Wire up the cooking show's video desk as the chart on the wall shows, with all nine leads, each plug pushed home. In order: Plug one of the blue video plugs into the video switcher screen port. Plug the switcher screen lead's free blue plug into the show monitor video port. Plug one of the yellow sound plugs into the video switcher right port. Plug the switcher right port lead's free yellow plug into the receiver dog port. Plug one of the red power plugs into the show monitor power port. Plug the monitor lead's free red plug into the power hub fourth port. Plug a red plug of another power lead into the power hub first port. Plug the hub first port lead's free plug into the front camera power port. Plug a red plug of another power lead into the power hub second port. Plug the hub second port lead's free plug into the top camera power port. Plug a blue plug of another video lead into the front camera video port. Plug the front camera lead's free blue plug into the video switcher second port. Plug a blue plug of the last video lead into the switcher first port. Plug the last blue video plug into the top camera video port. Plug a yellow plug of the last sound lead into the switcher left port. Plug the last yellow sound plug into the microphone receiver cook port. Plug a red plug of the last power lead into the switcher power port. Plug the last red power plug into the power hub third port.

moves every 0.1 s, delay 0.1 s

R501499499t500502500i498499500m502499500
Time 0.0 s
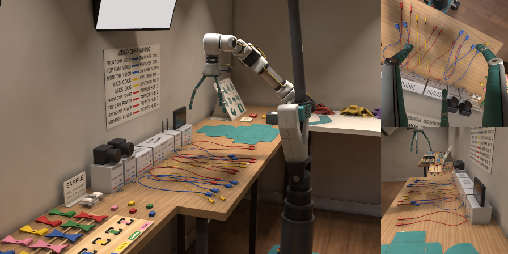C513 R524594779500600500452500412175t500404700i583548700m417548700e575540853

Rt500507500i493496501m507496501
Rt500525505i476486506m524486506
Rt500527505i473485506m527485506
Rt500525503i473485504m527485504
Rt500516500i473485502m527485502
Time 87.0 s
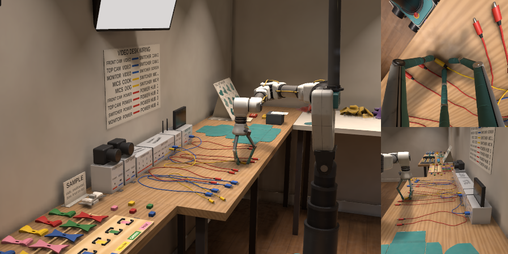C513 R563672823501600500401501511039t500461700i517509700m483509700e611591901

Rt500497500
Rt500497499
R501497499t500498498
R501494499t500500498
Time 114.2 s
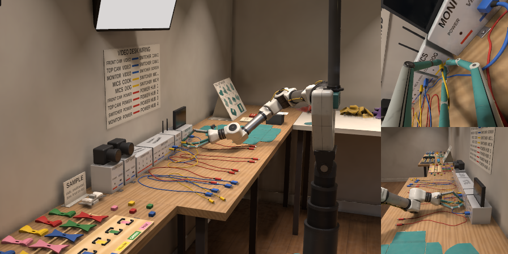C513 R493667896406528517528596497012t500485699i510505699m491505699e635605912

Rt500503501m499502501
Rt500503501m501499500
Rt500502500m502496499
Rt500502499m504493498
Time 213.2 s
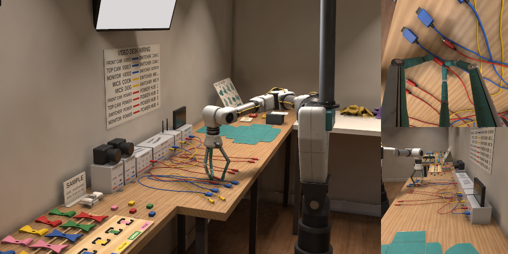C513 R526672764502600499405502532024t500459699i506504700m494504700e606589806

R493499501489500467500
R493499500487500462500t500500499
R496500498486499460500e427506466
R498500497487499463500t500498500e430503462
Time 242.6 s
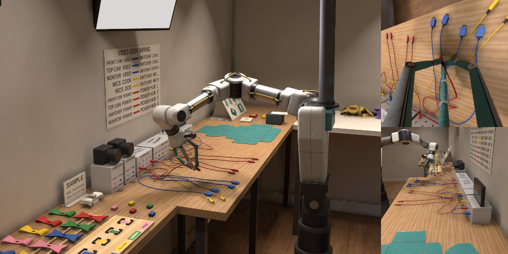C513 R501653741539586534435551444007t500483701i506502699m494501699e549567766

R445496462505435498500e476499457
R444499463508436498500
R444501465511436499500
R444504467514436501500e490496476
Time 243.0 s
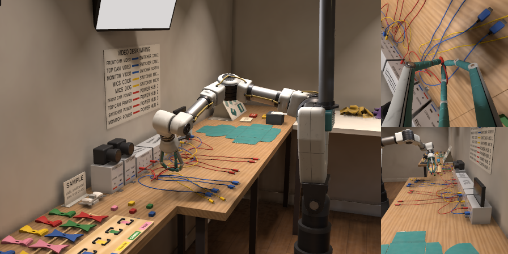C513 R480652731507582556488557418007t500483701i506502699m494501699e541567752

R444507470516437504500
R444511475518438508500
R445515479519439513500
R447522485519443516500e506520522
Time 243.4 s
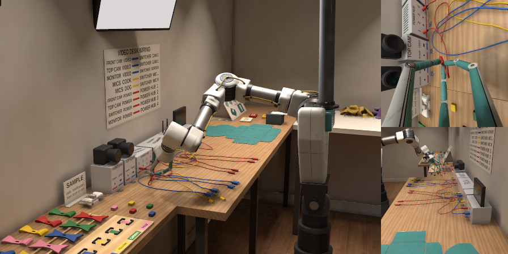C513 R459654723462570560537571440007t500483701i506502699m494501699e538566745

R450528490517448520500e510546536
R459532494513459519500e512562538
R471532499509472516500e513565533
R483525501505485511500e510551520
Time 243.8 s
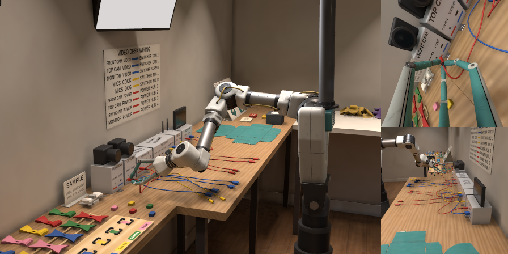C513 R440661718422549538544587478007t500483701i506502699m494501699e540576753

R492515502503493506500e506532510
hold
hold
hold
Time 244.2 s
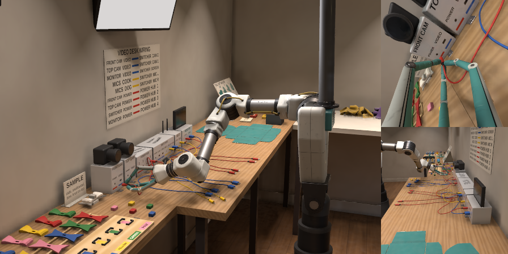C513 R436666718415542533540591485007t500483701i506501698m494501699e543589758

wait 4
R500499500
hold
hold
hold
R497499501501497505500e505513507
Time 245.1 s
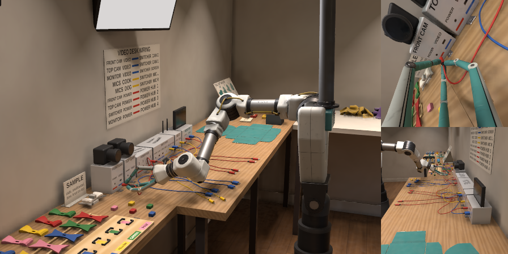C513 R436666718415542532540591485007t500483701i506501698m494501699e543589758

R494500504503494509500e510524513
R492502506504492511500e513529516
R493502505504492510500e512528513
R495501503503493508500e510523510
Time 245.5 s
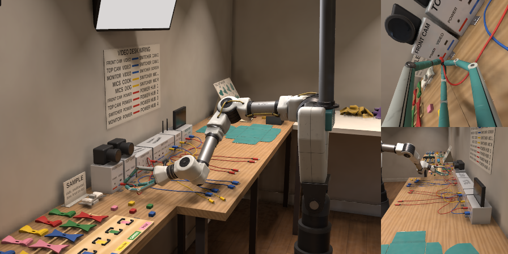C513 R434666719411536529534593489007t500483701i506501698m494501699e545594761

R497500501e508518508
R498499500501497503500
hold
hold
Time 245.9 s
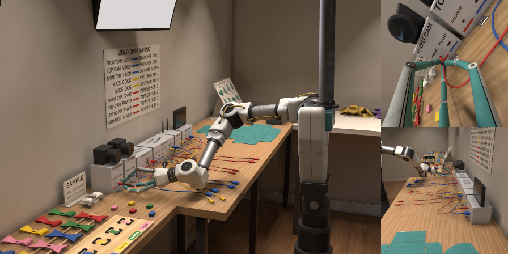C513 R432666720407529525528596493007t500483701i506501698m494501699e548600764

R501499498
hold
hold
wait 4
R500499500500496501500e508505509
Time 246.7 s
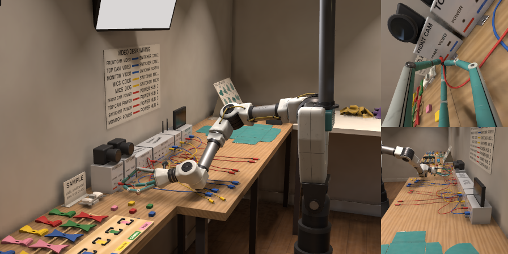C513 R432666720407528524528596493007t500483701i506501698m494501699e548601764

R498499502500492501500e514509516
R497500504500492501500
R496501503
R496500500501497500500
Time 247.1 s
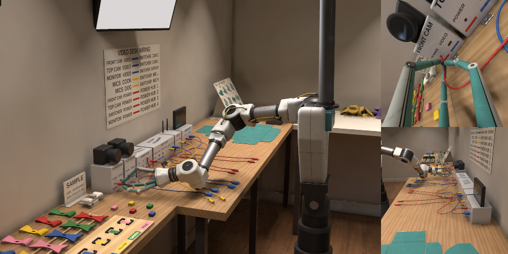C513 R431667721406528518527596495007t500483701i506501698m494501699e551603767

R496500498
hold
R499499499500500500500i499502501m501503501
Ri498503502m502506502
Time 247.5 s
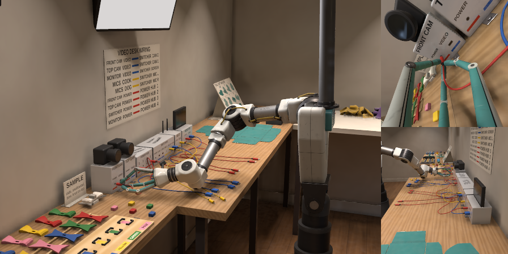C513 R430667720405528516527596496007t500483701i506502698m494501699e551603768

R500498500i497503502m503506502
R500498500t500504499i497499501m504503500
Rt500504499i497495499m505498498
Rt500505499i498491497m503493497
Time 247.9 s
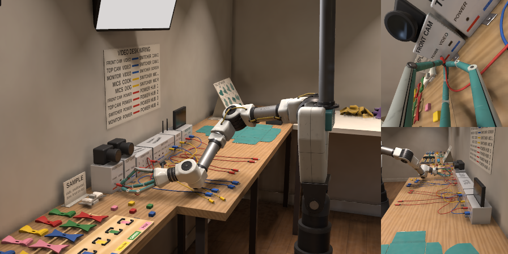C513 R430667721405528516527596496008t500488700i505507701m495509701e551603768

hold
Ri501496499m499495499
Ri502496499m499493498
Rt500503498i502494498m499492497
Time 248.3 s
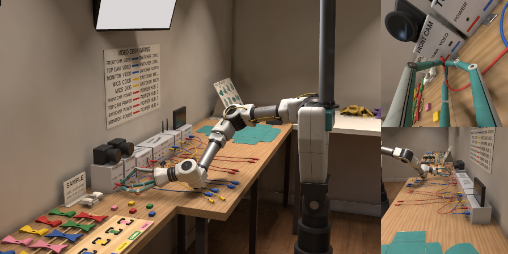C513 R430667721405528516527596496006t500487700i505505700m494506700e551603768

Rt500505497i502492498m500491497
Ri499491498m504495498
Rt500507498i497492499m506500500
R500499499t500508499i496493500m508505501
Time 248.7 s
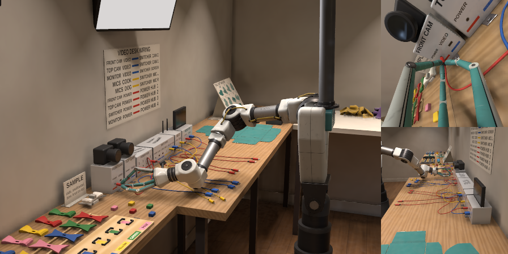C513 R430667721405528516527596496007t500487699i509503699m492498698e551603768

Rt500507499i496495500m507505501
hold
hold
hold
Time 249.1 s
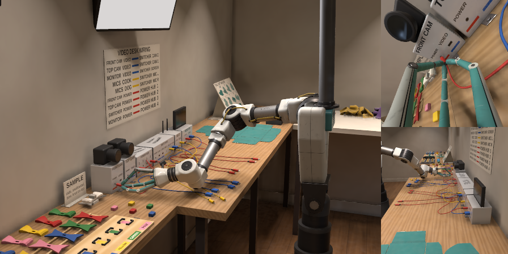C513 R430667721405528516528596496005t500491699i511505702m495503701e551603768

Rt500496501m498501499
Rt500493501m496502499
Rt500492501m496502499
Rt500497500i496496499m499500499
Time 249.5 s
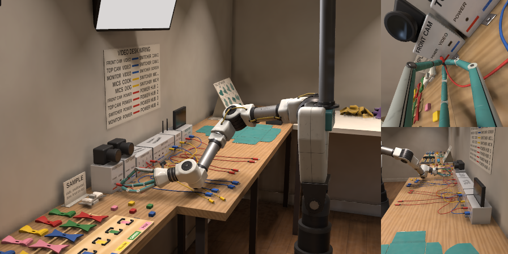C513 R430667721405528516528596496008t500485700i507502700m492505700e551603768

Rt500503500i498499500m503498499
Rt500505499i499501500m506497499
Rt500506499m505497500
Rt500508498i498500499m509494499
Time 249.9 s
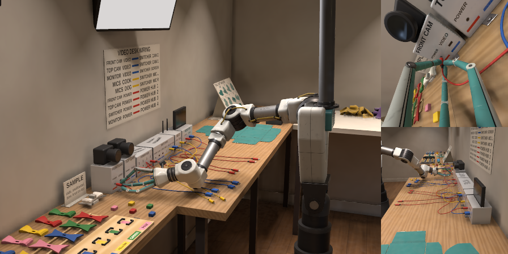C513 R430667721405528516527596496007t500486700i505500700m492505700e551603768

R501499500t500511497m510492498
Rt500512497i497499499m511489496
R501498501t500512497i496499499m510486494
R500498501m509483492
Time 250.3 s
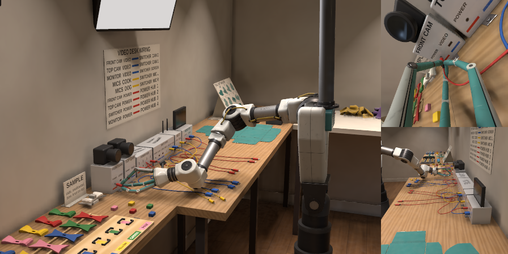C513 R430667721405528516527596496004t500490700i506500700m495507701e551603768

R499498501t500510496m506481492
R497499501
hold
hold
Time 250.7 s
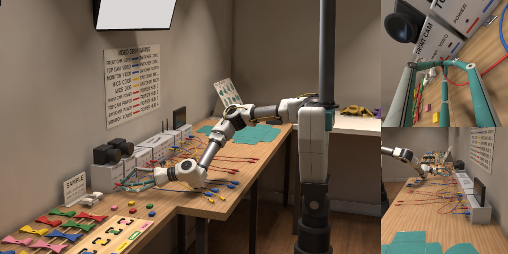C513 R430667722405528516527596496003t500489699i505500700m493505700e551603768

R498499500
hold
hold
R499498500
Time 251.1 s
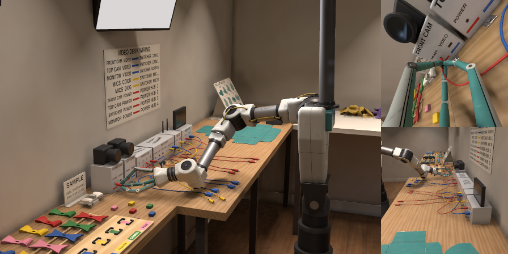C513 R430667722405528516527596496003t500489699i504500700m492505700e551603768

R500498500
hold
R500498500
R500498500
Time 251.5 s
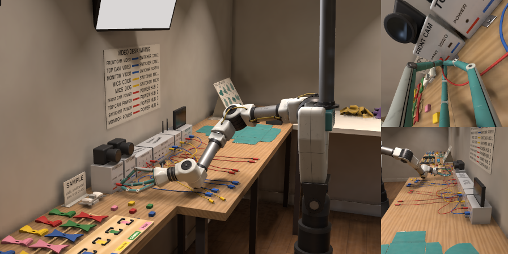C513 R430667722405528516527596496003t500489699i504500700m492505700e552603768

R500498501
R499497501t500500501m502498499
R498497500i497499499m504497499
Rm507495498
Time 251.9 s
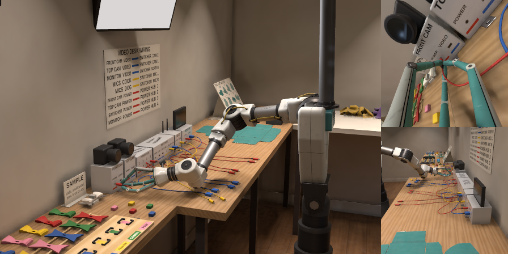C513 R430666722405528516528596496004t500488700i504500700m492506700e552603769

R497499499t500501499m509492498
Rt500503498m511489497
R498499501t500504497m511487496
Rt500506497i497500499m511486494
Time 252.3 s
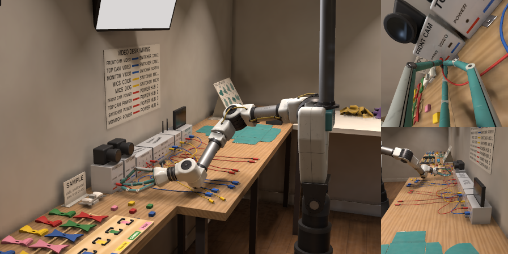C513 R430667722405528516528596496003t500487700i504499700m494505701e552603769

R497497502
hold
hold
hold
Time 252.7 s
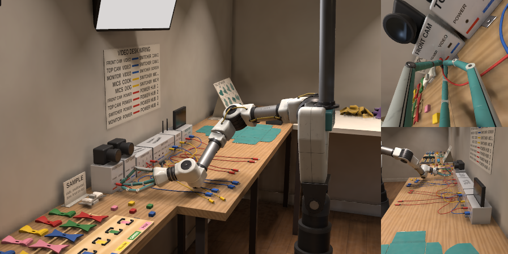C513 R429667722405528516528596496003t500488699i504499700m496505700e552603769

R498498500
R499499498
R499500497
R498500497
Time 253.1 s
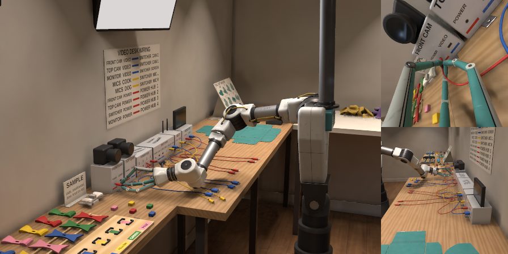C513 R429667722405528516528596496003t500488699i504499700m496504700e552603769

Rt500502501m498498499
R498498500t500503502m496498499
R498498502t500504502m495496499
R499498503t500504501m498494499
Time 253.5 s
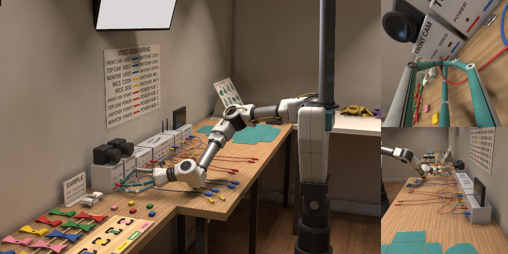C513 R429667722405528516528596496002t500489701i503500699m492504699e551603768

R500497503t500501499m502498500
R501496503t500499498m506501500
R500496501m508503500
R499497499m504502500
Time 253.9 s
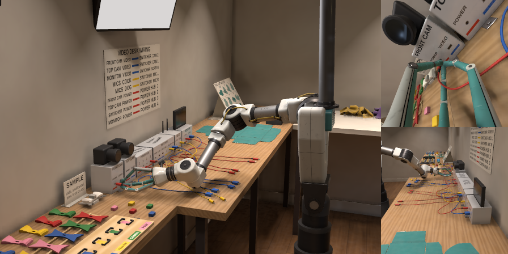C513 R429667723405528516527596496001t500490700i503501700m493502700e552603769

Rm501500500
hold
R501499499
hold
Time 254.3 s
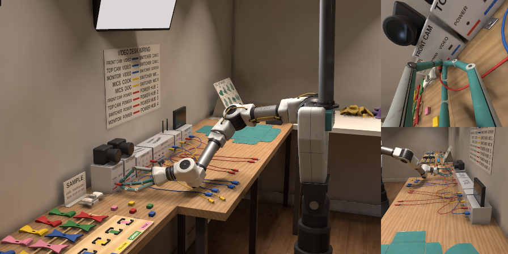C513 R428666723405528516527596496002t500489699i503500700m493504700e552603769

hold
hold
hold
R501499499497500501500
R503499499494500502500
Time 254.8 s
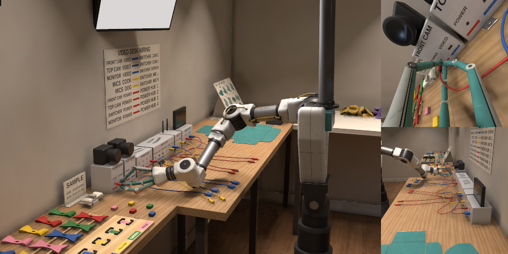C513 R428666723405528516527596496002t500489699i503500700m493504700e552603769

R505499499490500504500
R507499498487500506500
R509498498483500507500
R511497497481500508500
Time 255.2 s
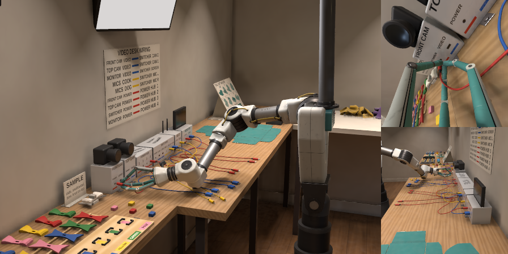C513 R429666723404526514524596487002t500489699i503500700m493504700e554606771

R514497496481500507500
R515497495483500507500
R516496493485500506500e514512509
R517497493489500505500e511509507
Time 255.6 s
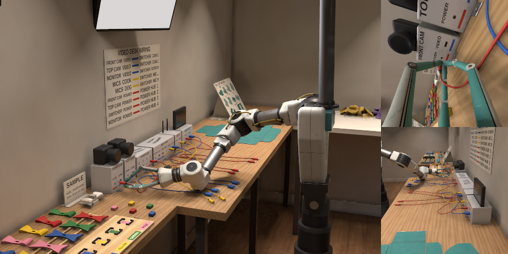C513 R433665722403521509517593467002t500489699i503500700m493504700e559611774

R516496493493500503500
R514498494
R509498495
hold
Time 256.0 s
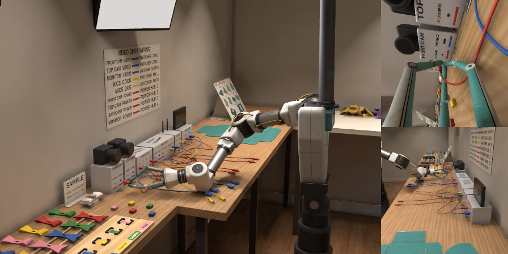C513 R438665720402518507513590458002t500489699i503500700m493504700e562614776

hold
hold
hold
R505497497501501500500
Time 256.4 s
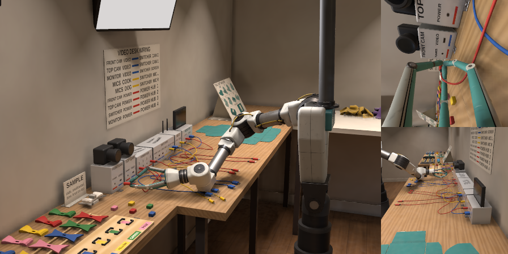C513 R439665719402518507513590458002t500489699i503500700m493504700e562614776

R510496495501505499500
R519494491502512496500
R526492487503520493500
R527492485503526490500e476510468
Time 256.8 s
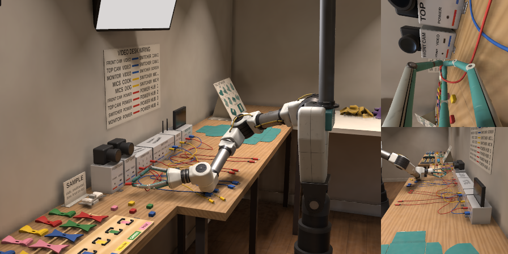C513 R443664718403520514512590458002t500489699i503500700m493504700e562614776

R525493485503531488500e470513456
R521494486502533487500e467515447
R517495487501534487500e468516440
R514495488499535488500e471515437
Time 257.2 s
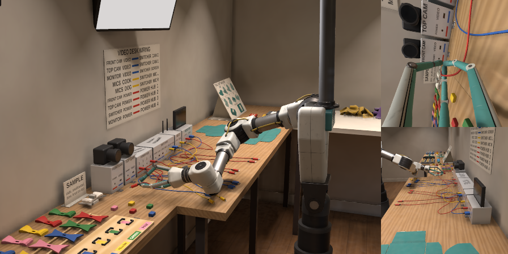C513 R451662716416530545509590456002t500489699i503500700m493504700e553618764

R511496489499534489500
R509496490498529490500
R507497492498524492500e482500454
R504498492498520493500e477474464
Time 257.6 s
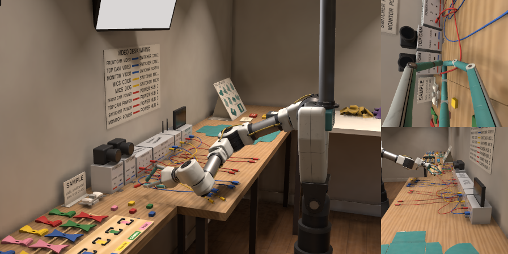C513 R456662715441540570504588453002t500489699i503500700m493504700e545622744

R504498495498520494500e470445466
R503497496497524494500e469436458
R505496498497529493500e475443449
R505496497495532493500e482460441
